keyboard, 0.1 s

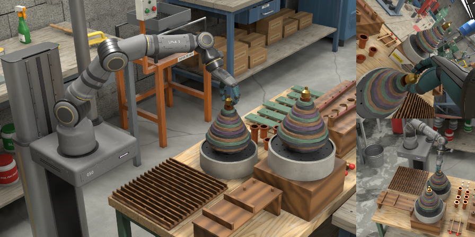R 142 829 1679, -1 100 0, 70 0 -72, 33, tips 13 16 105, 20 62 105, 6 62 105. Base. Camera 1089, -2 47 88, 100 4 0

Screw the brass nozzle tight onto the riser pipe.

> d1 w1 q11
